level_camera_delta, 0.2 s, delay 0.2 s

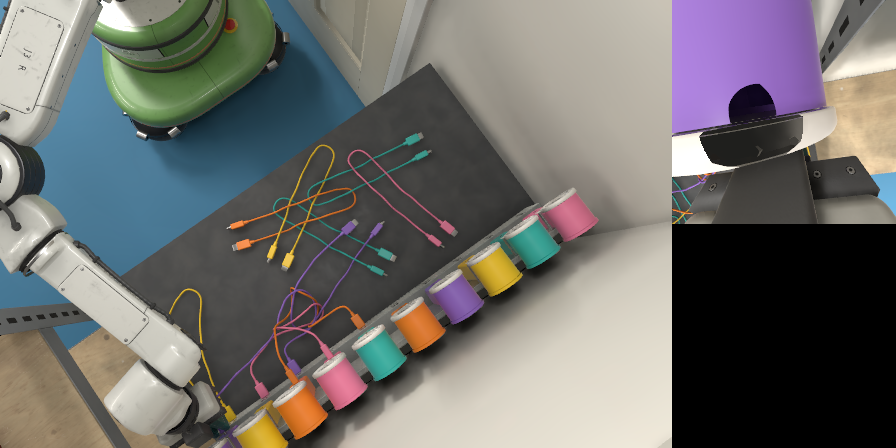R -194 986 -237, 27 89 -37, -81 0 -58, 11. Base. Camera 1124, 0 100 10, 100 0 0

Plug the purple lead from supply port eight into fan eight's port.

R506500492497500499489 B500500500
